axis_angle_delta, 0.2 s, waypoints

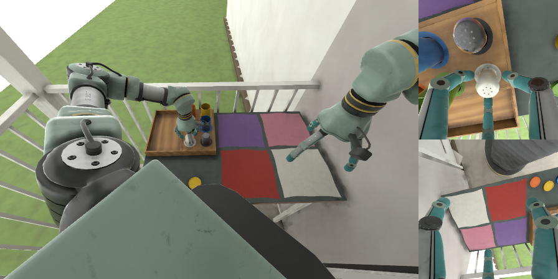R 453 -12 341, 0 0 -100, 0 100 0, 142, tips 0 -82 147, 71 41 147, -71 41 147. L 375 442 82, 1 -1 -100, -54 -84 1, 58, tips 0 37 146, 32 -18 146, -32 -19 147. Base. Head 41 53. Camera 79 50 703, 45 40 -80, 66 -75 0

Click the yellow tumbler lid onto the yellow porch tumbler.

right position: 0.0 0.0 0.0; rotation: 0.66 -0.73 -0.15 0.1
left position: -1.5 -1.3 4.0; gripper: 6.7; thumb: 0.0 0.6 0.0; index: 0.5 -0.3 0.0; middle: -0.6 -0.3 0.0
base: 0.0 0.0 0.0
head: -0.1 -0.1
